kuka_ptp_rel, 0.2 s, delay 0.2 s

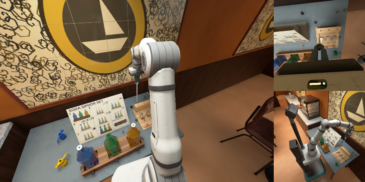R joints 6 25 86 0 67 -14, 623 -56 1126, 1 -1 -100, 15 -99 1, 9. Torso joints 538. Base. Camera 5 126 1578, 73 -21 -65, -28 -96 0

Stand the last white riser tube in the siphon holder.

PTP_REL {A1 -1.95, A2 -4.27, A3 0.11, A4 -0.02, A5 4.16, A6 1.93}
GRIP(6.8)
